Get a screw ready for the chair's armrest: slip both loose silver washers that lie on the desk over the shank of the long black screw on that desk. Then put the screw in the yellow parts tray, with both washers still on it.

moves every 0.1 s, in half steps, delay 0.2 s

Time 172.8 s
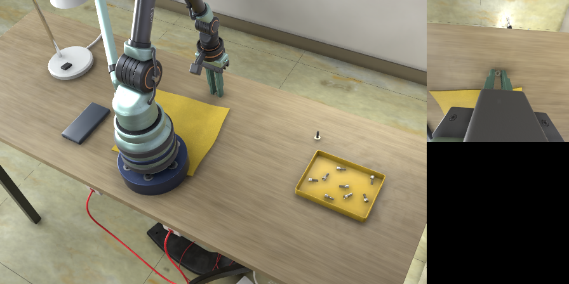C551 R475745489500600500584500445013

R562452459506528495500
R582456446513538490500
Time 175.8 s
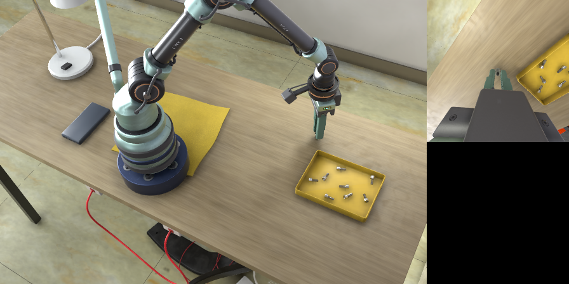C551 R539740442500600500513500401013

R500510500
R500510500
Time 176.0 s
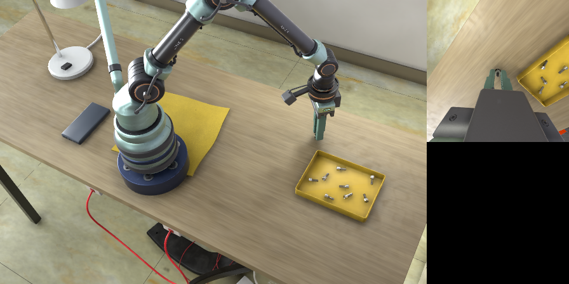C551 R539742442500600500513500401013

hold
R500502500
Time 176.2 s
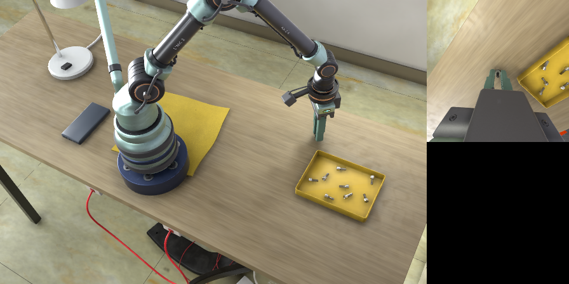C551 R539743442500600500513500401013

hold
hold
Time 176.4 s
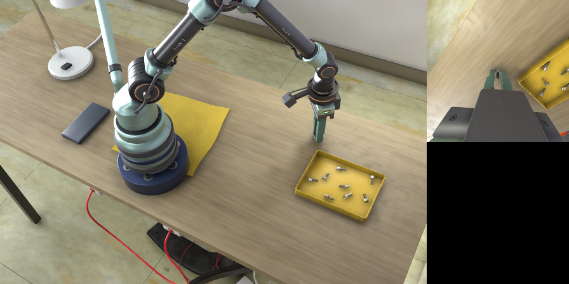C551 R539744442500600500513500401013

R500500500500500500509
hold
hold
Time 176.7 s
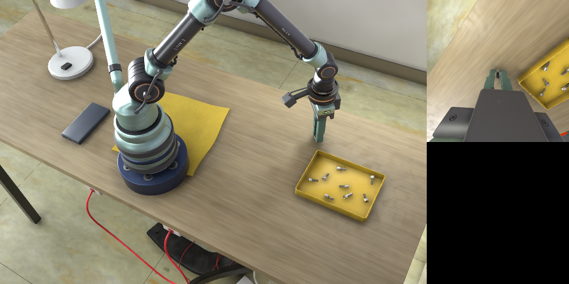C551 R539744442500600500513500401013

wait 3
R500498500501500492500
R498494501504500479500
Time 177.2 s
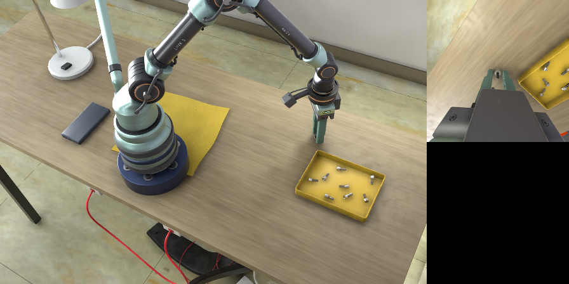C551 R539744442500600500513500401022

R498490501504500466500
R500488500505500458500
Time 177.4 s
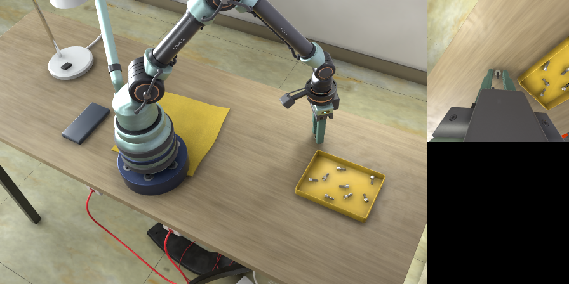C551 R539743442502600500513500401022

R500490500505500458500
R500494500504500463500
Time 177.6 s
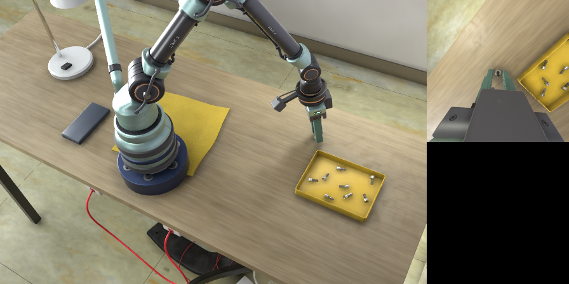C551 R539742443514599502513500401022

R500496500503500475500
R500498500501500489500
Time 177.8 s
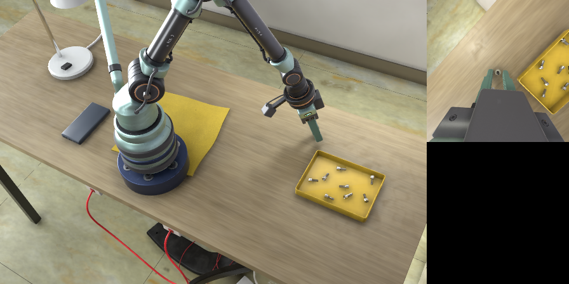C551 R539741443533594504513500401022

hold
R500500500
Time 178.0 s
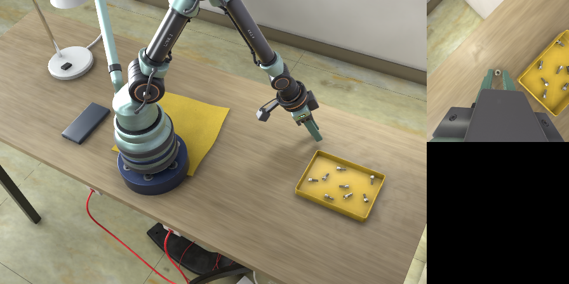C551 R539741443540592505513500401022

R500500500500500500500
hold
hold
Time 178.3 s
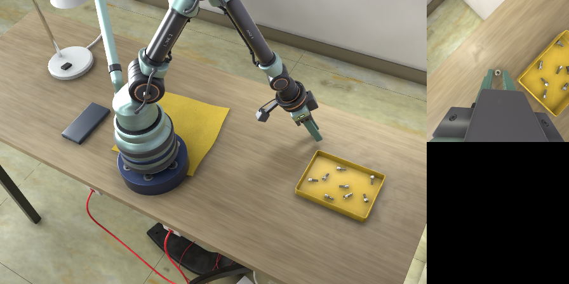C551 R539741443541591505513500401022

R500500500500500500478
hold
hold
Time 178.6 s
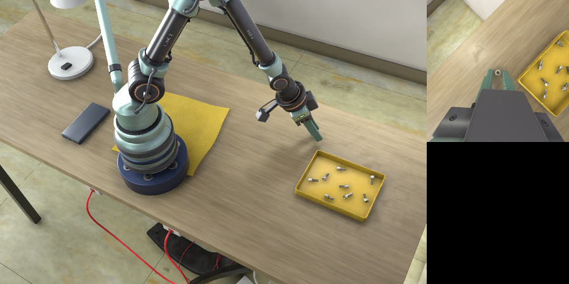C551 R539741443541591505513500401022

hold
hold
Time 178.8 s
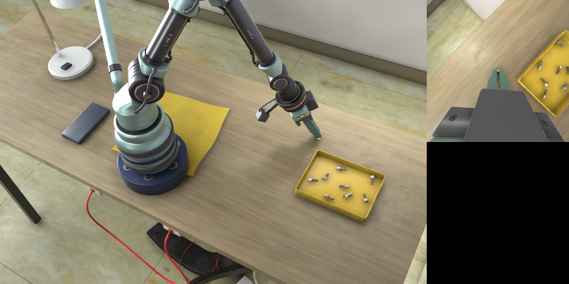C551 R539741443541591505513500401004

hold
R502476493500502500500
R508452481500506500500
R519452447500516500500
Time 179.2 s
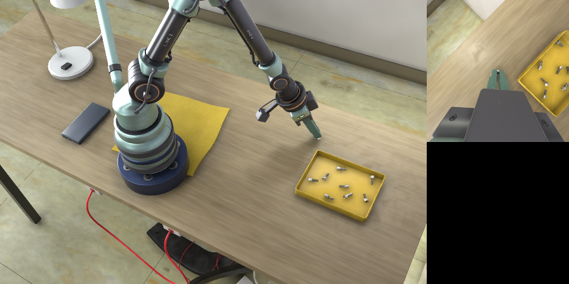C551 R539741443541591505513500401004

R530468412500524500500
R534484394500528500500
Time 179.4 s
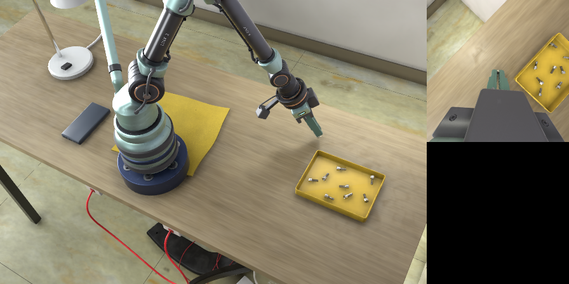C551 R540736441541591505511500401004

R535496389500528500500
R529506401500522500500
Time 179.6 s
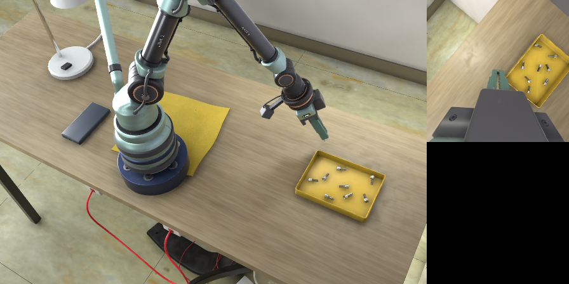C551 R542733435541591502505500400004

R522512421499516498500
R513522452499510498500
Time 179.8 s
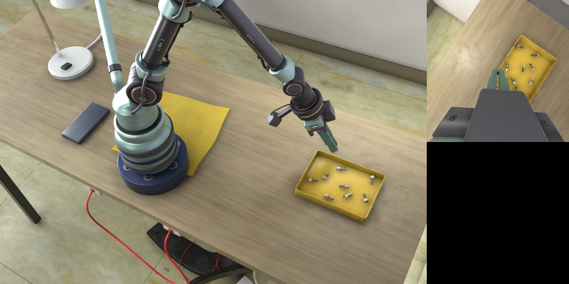C551 R546731421541591497492500400004

R505528478
R501520492500502500500
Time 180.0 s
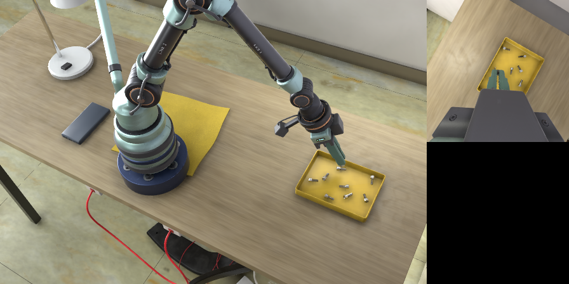C551 R549733413541591494486500401004

R500506497
hold
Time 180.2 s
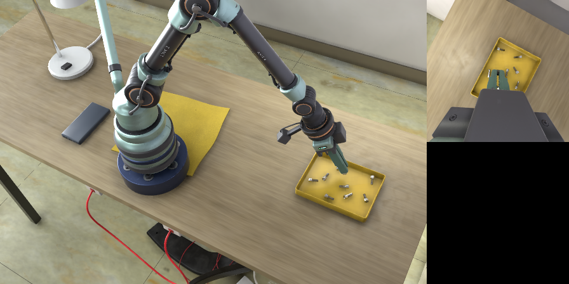C551 R550736410541591493484500401004

hold
hold
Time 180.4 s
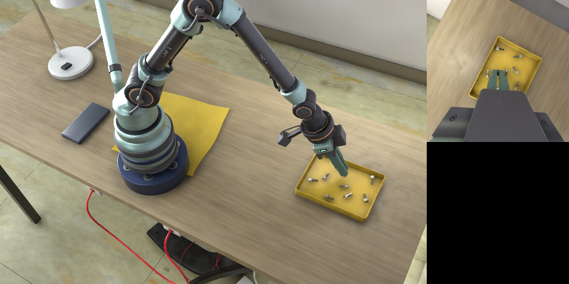C551 R550736410541591493484500401004

R500504500
R500508500
R500510500
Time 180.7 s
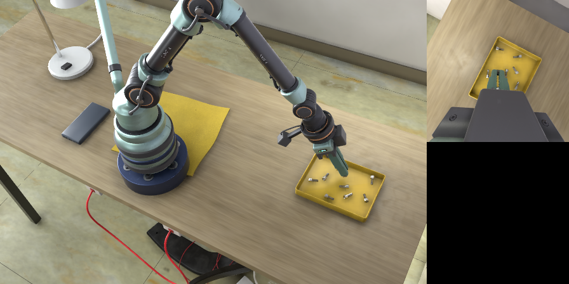C551 R550736410541591493484500401004

R500510500
R498510501
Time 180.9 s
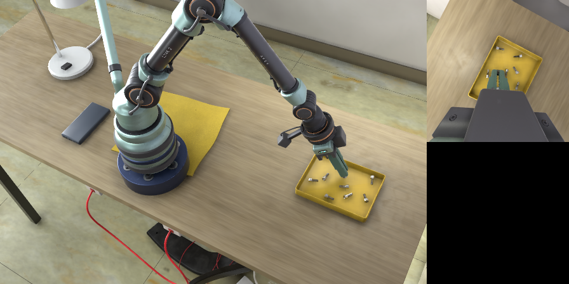C551 R550738410541591493484500401004

R498510501
R500508500
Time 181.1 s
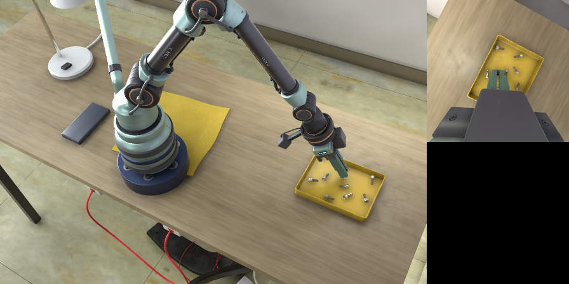C551 R550739410541591493484500401004

R502506499
R500500500
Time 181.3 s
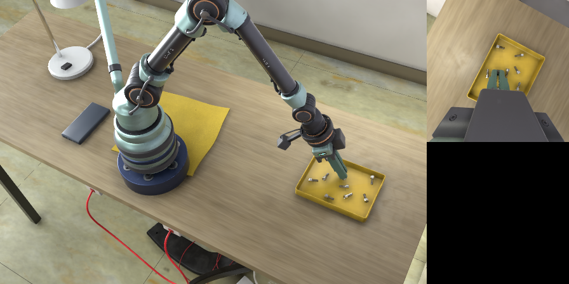C551 R550740410541591493484500401004

hold
hold
hold
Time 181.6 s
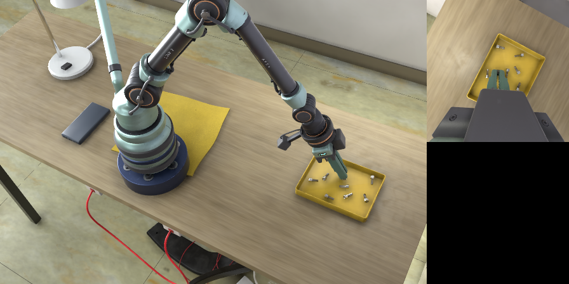C551 R550740410541591493484500401004

hold
hold
R500500500500500500540
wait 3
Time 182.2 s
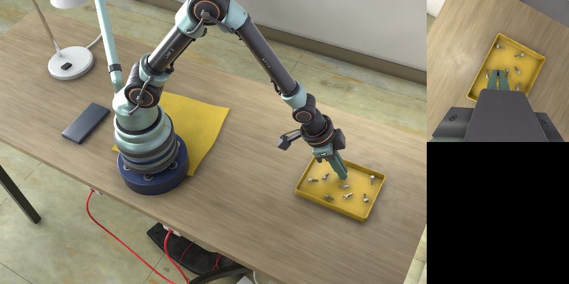C551 R550740410541591493484500401009

hold
hold
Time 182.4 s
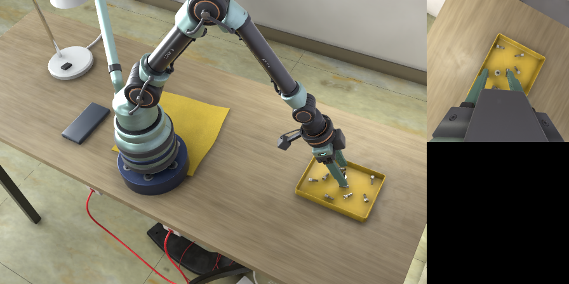C551 R550740410541591493484500401044

R500498500
R494484502
R487468503
R478452505
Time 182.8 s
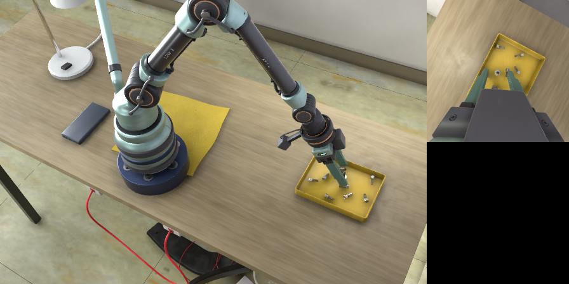C551 R550740410541591493484500401044

R471440505
R470434504
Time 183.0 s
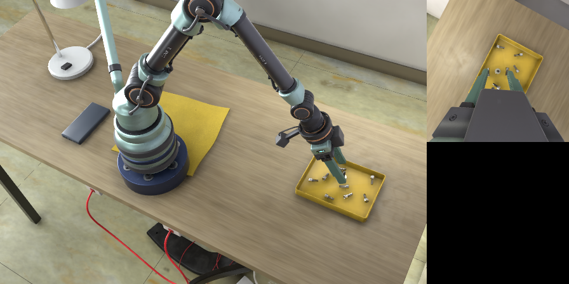C551 R549737410541591493484500401044

R471436505
R477450503
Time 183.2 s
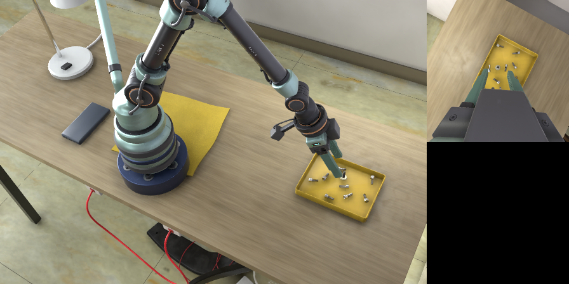C551 R545730411541591493484500401044

R484466502
R491482502
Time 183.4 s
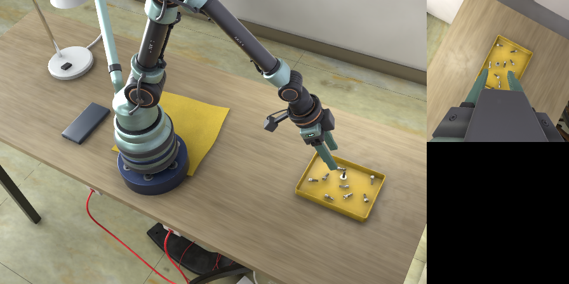C551 R543724411541591493484500401044

hold
hold
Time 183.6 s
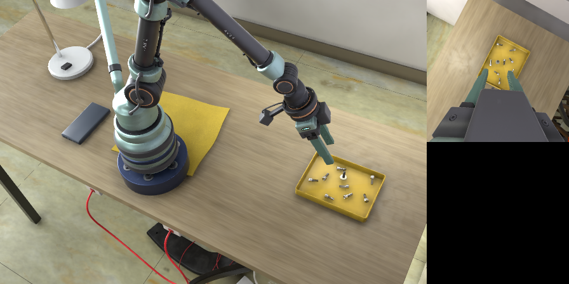C551 R540719412541591493484500401044

hold
hold
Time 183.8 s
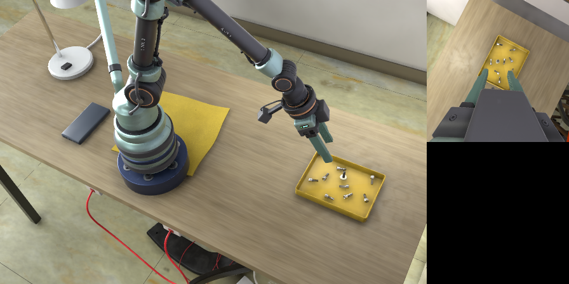C551 R540718412541591493484500401044

hold
hold
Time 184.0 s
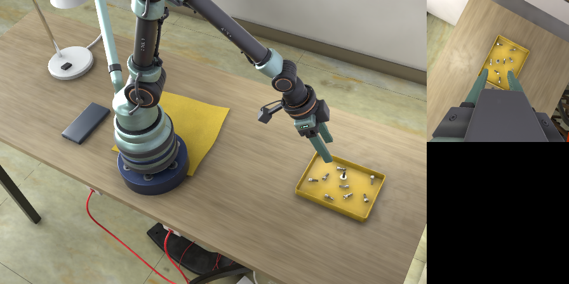C551 R540718412541591493484500401044

hold
hold
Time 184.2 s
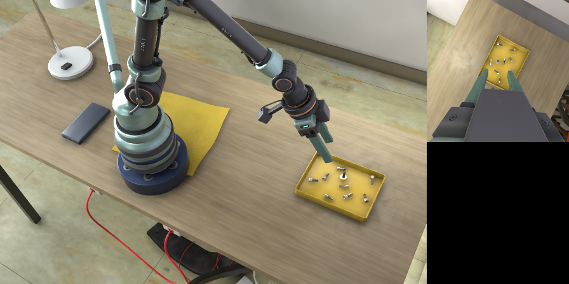C551 R540718412541591493484500401044

hold
hold
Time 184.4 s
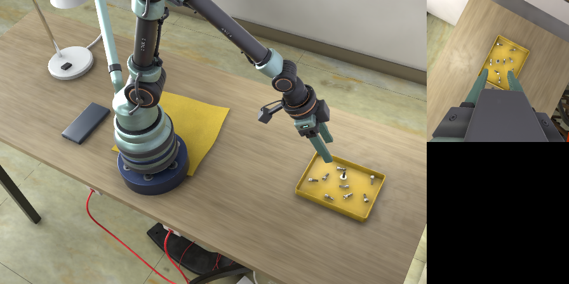C551 R540718412541591493484500401044

done
